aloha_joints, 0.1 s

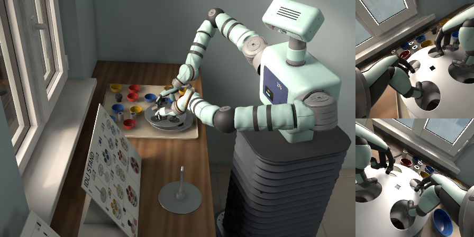R joints 62 97 -95 124 15 -32 132, 430 -356 44, 11 33 -94, 96 -27 2, 17, tips 14 18 91, 14 58 92, 5 37 55. L joints 89 -5 -88 63 56 -59 115, 454 -272 44, -8 -34 -94, -96 27 -2, 17, tips 14 -18 91, 14 -58 92, 5 -37 54. Torso joints 224. Base. Camera 842 1094 1070, -25 -77 -58, -96 28 5
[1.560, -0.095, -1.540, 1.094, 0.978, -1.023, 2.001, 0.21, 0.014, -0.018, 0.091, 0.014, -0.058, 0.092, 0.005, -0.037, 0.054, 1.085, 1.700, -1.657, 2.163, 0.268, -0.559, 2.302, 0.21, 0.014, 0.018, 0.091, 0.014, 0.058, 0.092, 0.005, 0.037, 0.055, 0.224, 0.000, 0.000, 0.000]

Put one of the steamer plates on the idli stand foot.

[1.573, -0.087, -1.526, 1.112, 0.996, -1.043, 2.001, 0.04, 0.014, -0.020, 0.090, 0.015, -0.053, 0.091, 0.005, -0.037, 0.055, 1.111, 1.721, -1.660, 2.180, 0.313, -0.556, 2.264, 0.16, 0.014, 0.019, 0.090, 0.015, 0.054, 0.090, 0.005, 0.038, 0.055, 0.224, 0.000, 0.000, 0.000]
